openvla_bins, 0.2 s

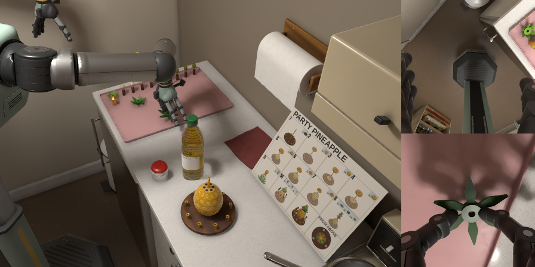R -143 -95 1672, 0 72 70, 67 52 -54, 24, tips 0 -21 144, 23 92 137, 0 20 145, -23 92 137. L -615 -413 1628, -1 74 68, 94 23 -24, 126, tips 0 76 145, 23 -74 147, 0 -74 147, -23 -74 147. Base. Camera 1113, 0 -73 -68

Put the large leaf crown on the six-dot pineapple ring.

120 134 98 137 146 135 4 128 128 128 128 125 130 128 128 128 128 125 130 128 128 128 128 128 128 255 128 128 128 128 128 128 128 128 128 128 128 128 128 128 128
